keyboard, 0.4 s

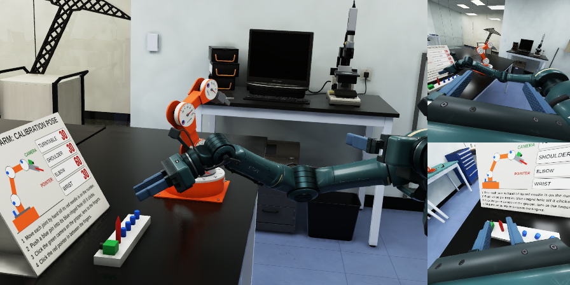R -151 405 1143, -85 47 -23, -27 -2 96, 32. L 315 214 929, -29 7 95, 95 10 28, 110. Base. Camera 546, 1 24 97, 100 -4 0

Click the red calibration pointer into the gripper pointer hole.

R> a20 f18 s11 e1 l1
